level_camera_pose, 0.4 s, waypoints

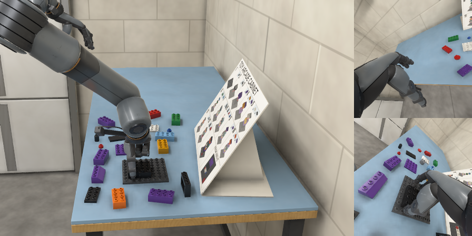R -106 587 1034, 1 100 0, 3 0 100, 38, tips 17 9 124, 27 81 125, 6 45 63, -14 43 56. L -363 367 1512, 0 100 0, -79 0 -61, 96, tips 17 13 122, 29 -106 123, 6 -107 125, -18 -107 121. Base. Camera 617, 1 39 92, 100 -2 0
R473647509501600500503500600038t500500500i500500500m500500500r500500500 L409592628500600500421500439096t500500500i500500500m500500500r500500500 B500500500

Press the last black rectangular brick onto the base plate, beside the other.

R473651508500600498503502600022t503543489i497458486m500499501 L410592628500600500421500439096 B500500501
